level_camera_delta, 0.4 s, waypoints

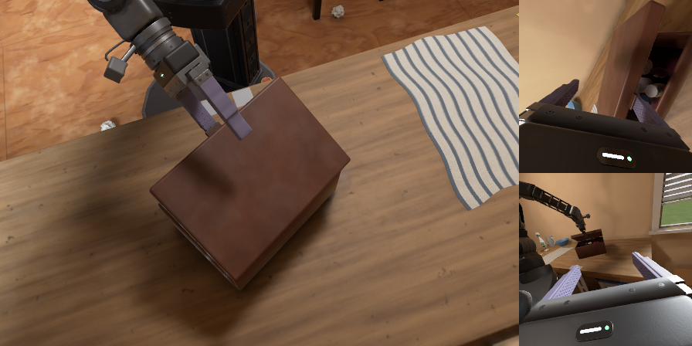R -729 470 757, 67 19 -72, -73 -2 -69, 110. L -82 528 330, 57 61 -56, -43 80 42, 110. Camera 791, -5 90 44, 100 6 0

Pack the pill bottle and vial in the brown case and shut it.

R500500500500500500500 L477569523513500512500
